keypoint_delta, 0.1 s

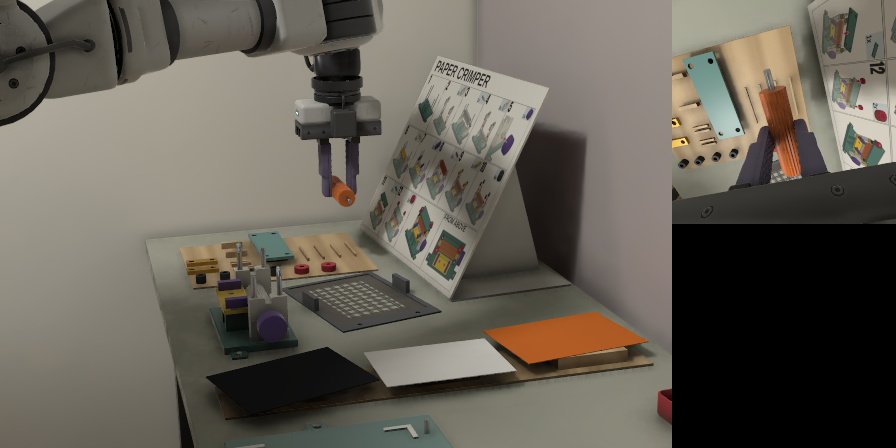R -7 368 1508, -1 100 1, 97 1 22, 23. Base. Camera 1191, -1 27 96, 100 3 0

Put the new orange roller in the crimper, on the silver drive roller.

R487473459503500499494500497
